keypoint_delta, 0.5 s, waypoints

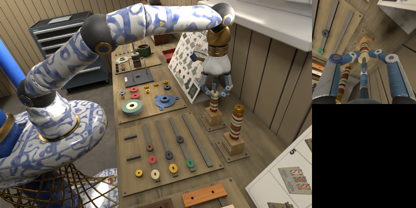R 157 399 545, -1 100 0, 96 1 28, 25, tips 0 -19 146, 19 10 146, -19 11 146. Base. Camera 532, -9 61 79, 99 14 0

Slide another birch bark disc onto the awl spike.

R480485495494500498506500502t500497500i503502500m496502501 B500500500
